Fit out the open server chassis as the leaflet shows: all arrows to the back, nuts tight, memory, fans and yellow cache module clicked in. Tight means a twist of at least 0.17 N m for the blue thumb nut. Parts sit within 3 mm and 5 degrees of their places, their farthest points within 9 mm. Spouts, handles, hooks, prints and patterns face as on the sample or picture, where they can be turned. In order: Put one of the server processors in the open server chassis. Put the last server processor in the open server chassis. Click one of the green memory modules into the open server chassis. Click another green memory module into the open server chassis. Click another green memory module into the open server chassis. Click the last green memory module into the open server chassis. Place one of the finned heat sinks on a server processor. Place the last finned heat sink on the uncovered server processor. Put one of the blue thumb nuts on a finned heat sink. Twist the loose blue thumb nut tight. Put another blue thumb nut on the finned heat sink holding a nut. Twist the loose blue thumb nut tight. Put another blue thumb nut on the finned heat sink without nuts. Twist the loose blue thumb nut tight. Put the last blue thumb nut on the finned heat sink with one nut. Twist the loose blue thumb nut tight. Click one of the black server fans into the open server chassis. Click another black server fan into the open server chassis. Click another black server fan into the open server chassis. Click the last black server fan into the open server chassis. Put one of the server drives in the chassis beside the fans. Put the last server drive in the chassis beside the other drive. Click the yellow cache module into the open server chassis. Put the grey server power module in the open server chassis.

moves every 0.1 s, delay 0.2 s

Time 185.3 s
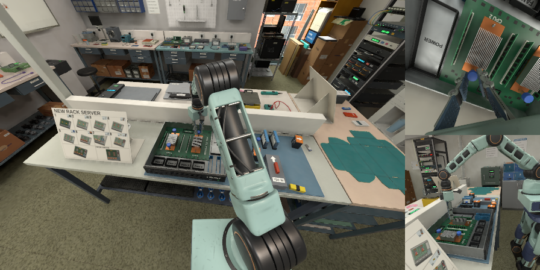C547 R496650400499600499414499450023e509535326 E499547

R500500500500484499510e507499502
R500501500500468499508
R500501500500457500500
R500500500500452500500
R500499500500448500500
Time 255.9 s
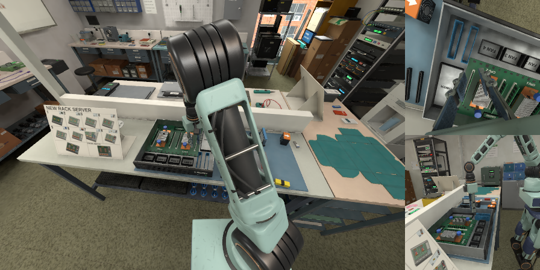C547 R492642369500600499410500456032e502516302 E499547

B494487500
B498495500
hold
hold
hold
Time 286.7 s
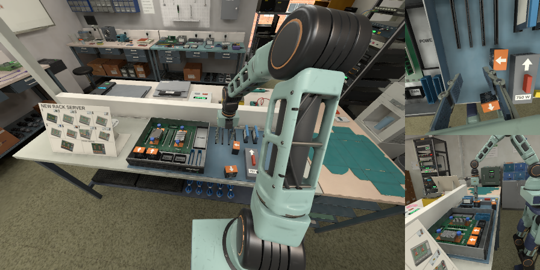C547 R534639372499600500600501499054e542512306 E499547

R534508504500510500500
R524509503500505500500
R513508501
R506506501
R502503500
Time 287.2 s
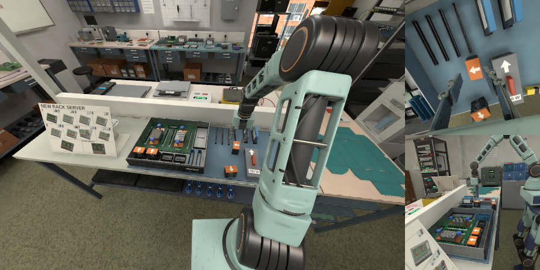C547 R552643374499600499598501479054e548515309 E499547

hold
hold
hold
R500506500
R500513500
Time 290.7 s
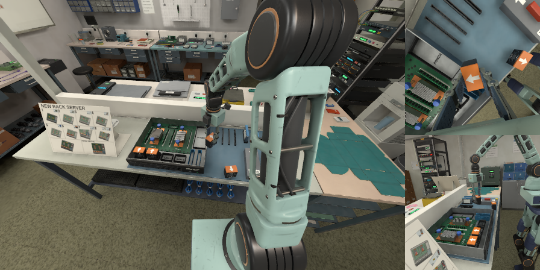C547 R512631369500600500568500427036e530508301 E499547

R456500494500520500500
R457500494500519500500
R456500494501519501500
R456500494501519501500
R456501494500519500500
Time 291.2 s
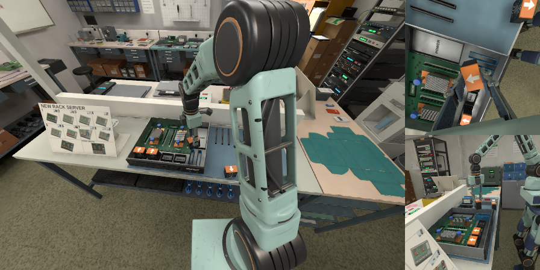C547 R488631366500600500538499408036e519510301 E499547

R456503494500519500500
R457507494500519501500
R457509494500519501500
R462514495500516500500
R467519496501513500500
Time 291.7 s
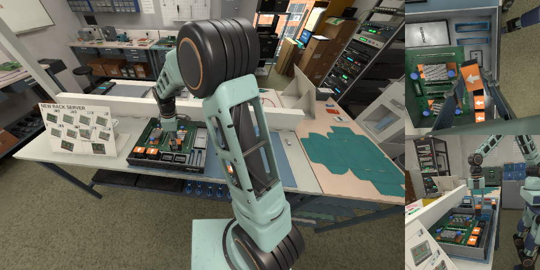C547 R464633362500600499503499400036e506514302 E499547

R476523497501508501500
R485523498
R493518499
R497512500
R499506499
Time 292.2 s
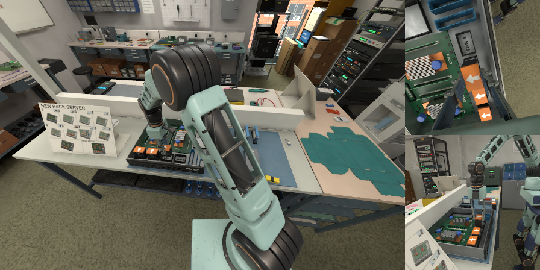C547 R451644361500600500487500401036e495522305 E499547

hold
hold
hold
R501504500
R501509500
R501512500
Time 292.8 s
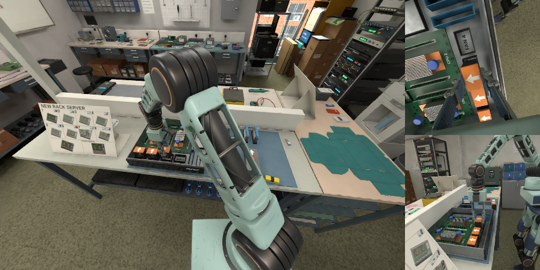C547 R450646361500600500487500401036e493523306 E499547

R500513500
R500514500
R500514500
R500514500
R500516500
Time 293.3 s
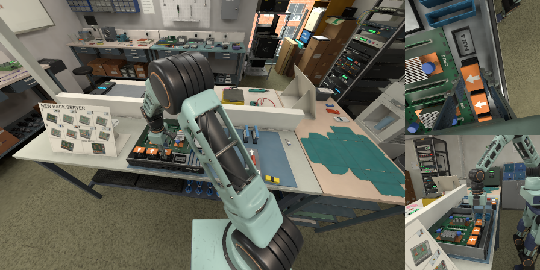C547 R450653361500600500487500401036e492526308 E499547

R501520500
R501523500
R501524500
hold
hold
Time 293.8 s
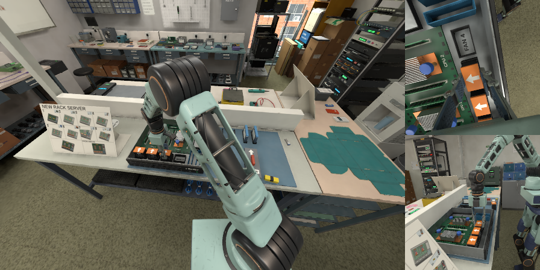C547 R449654362500600499487499401036e490528310 E499547

R501520500
R501515500
R501510500e502501503
R501504500e503499501
R501500500e502498500
R501498500e501497499
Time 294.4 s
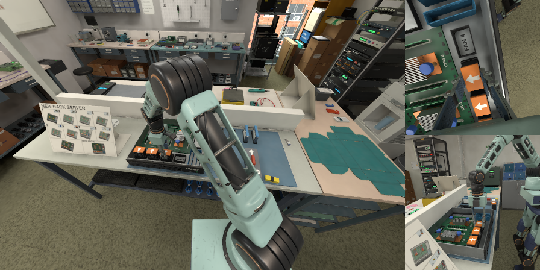C547 R450654361500600499487499401036e491527309 E499547

R501497500e501498500
hold
hold
R500497500500500500510
R500497500500500500509
hold
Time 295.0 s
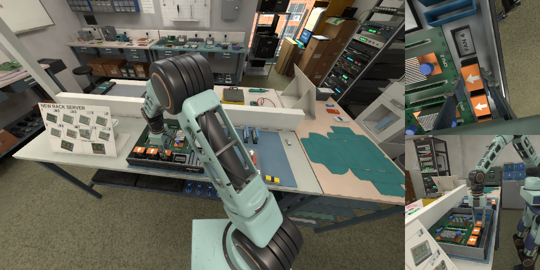C547 R450654361500600499487499401036e492527309 E499547

hold
R500498500
R500491500
R503483499
R508477498
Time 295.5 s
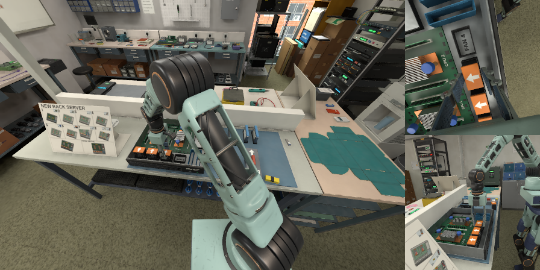C547 R450652361500600499487499401046e492526308 E499547

R520477494500499500508
R534482490500498500500
R545488487500497500500
R551492486500496499500
R553496485499496499500
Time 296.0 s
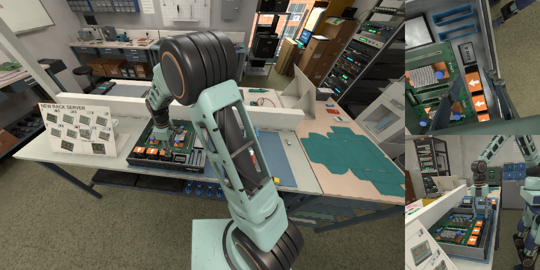C547 R461641357499600500489500401054e500518303 E499547

R554498485499496499500
R554500485499496500500
R554500484499496500500
R554500484500497499500
R553500485500497499500
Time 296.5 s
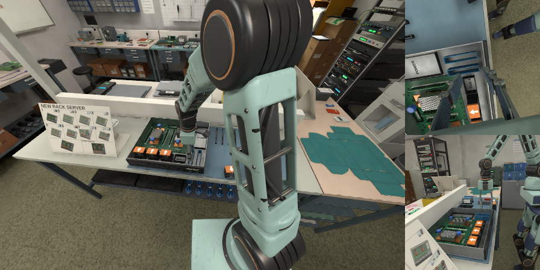C547 R490640349499600500496500400054e515507294 E499547

R553500485499496499500
R554500485499496499500
R553502486500496499500
R550504486500497499500
R544505488499497499500
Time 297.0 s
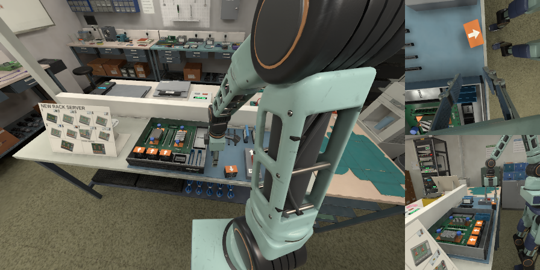C547 R519640340500600500504500400054e527502286 E499547

R535506490
R525508493500499499500
R514508496
R506506498
hold
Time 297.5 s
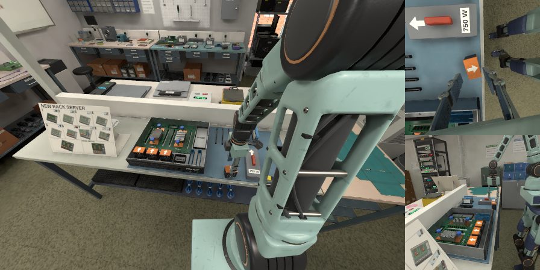C547 R538643335500600500507500400054e533501284 E499547

R500501500
hold
hold
R500506500
R500512500
R500519501
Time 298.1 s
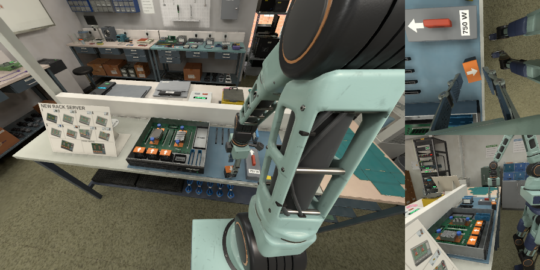C547 R539644334500600500507500400054e534501286 E499547

R500521501
R500517500
R500511500
R500505500
R500502500
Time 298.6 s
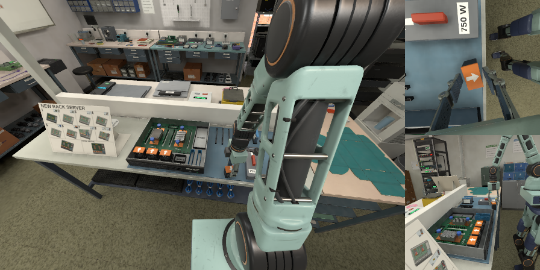C547 R539654334500600500507500400054e534505294 E499547

hold
hold
R500500500500500501472
hold
R500500500
hold
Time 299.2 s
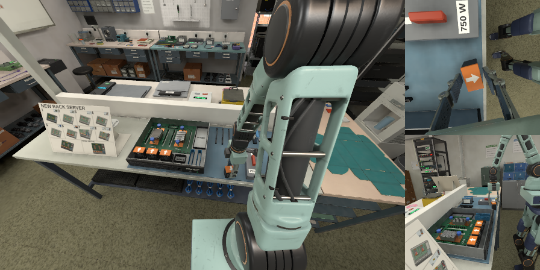C547 R539655334500600500507500400053e534506296 E499547

hold
hold
R500499500
R499494500
R499486500500498500500
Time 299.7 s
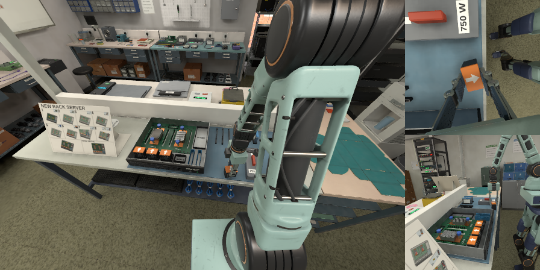C547 R539655334499600500507500400037e534506296 E499547

R496475501500495499500
R492468503500492499500
R487469504500487500500
R485475505499483500500
R485482505499481500500
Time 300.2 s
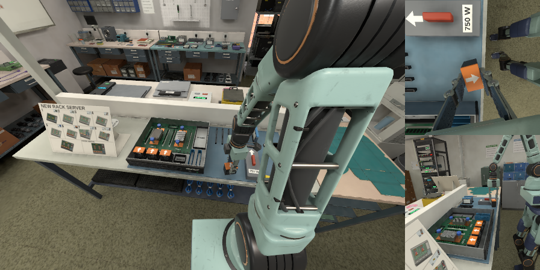C547 R537645335500600500514500401036e533502287 E499547

R485487505500481501500
R485489505500481501500
R485491505500481500500
R485493506500481500500
R485494505500482500500
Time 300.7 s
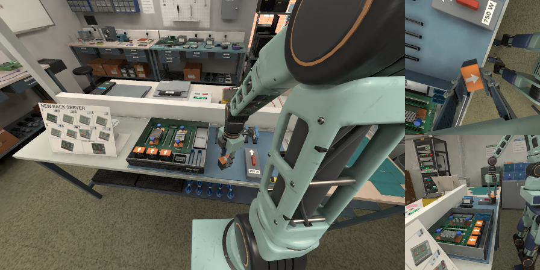C547 R529635338500600500547500412036e532500280 E499547

R485495505500482500500
R485496505500481500500
R485497504500481501500
R485497505500481501500
R485497505500482500500
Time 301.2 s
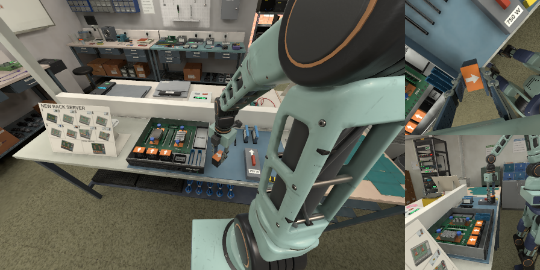C547 R521632341501600500575499433036e531500280 E499547

R485498505500482500500
R485498505500481500500
R485499504500481500500
R485499505500481500500
R485500505500482501500
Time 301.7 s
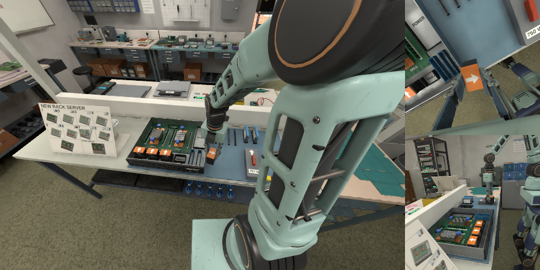C547 R513631343500600500593500464036e530501282 E499547

R485500505500482501500
R485499505500481500500
R485500505500481500500e501503509
R485500505500482500500
R486500505500482501500
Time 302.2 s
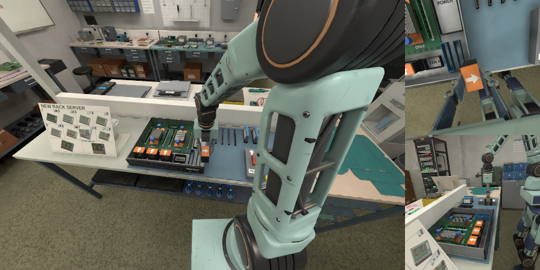C547 R505631346500600499600500499036e528502286 E499547

R485500504500481501500
R485500505501481500500
R485500505501482500500
R484500505500482500500
R485501505500481500500
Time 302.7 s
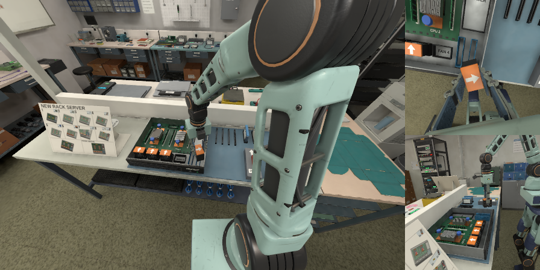C547 R497631349500600500594500533036e528504290 E499547

R485501505500481500500
R485501504500481500500
R485502505500482500500
R485503505500482501500
R485502505500481501500
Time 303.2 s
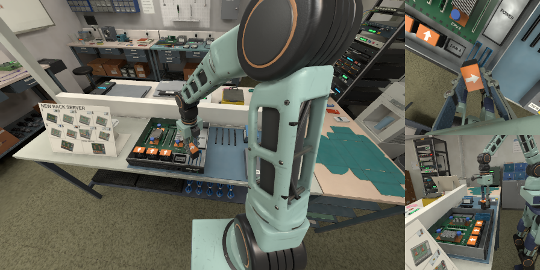C547 R488631352500600500576500564036e526506295 E499547

R486503504500481500500
R485504505500482500500
R485505505500482500500
R485506505501481500500
R485508505501481500500
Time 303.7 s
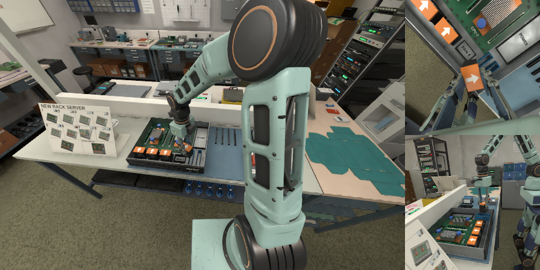C547 R480633354500600499550501587036e525509302 E499547

R485510505500482501500
R486513505500484501500
R488517504500490500500
R489521503500495500500
R493518502
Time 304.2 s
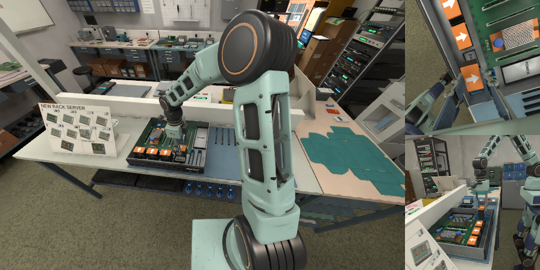C547 R472638357500600500518500598036e522515309 E499547

R498511501
R500504500
R500501499
hold
hold
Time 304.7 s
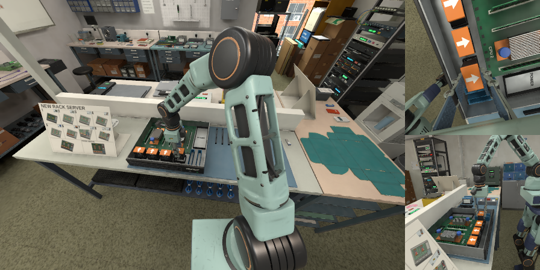C547 R469646358499600500513500599036e519519314 E499547

R500504500
R500508500
R500511500
R500513500
R500513500
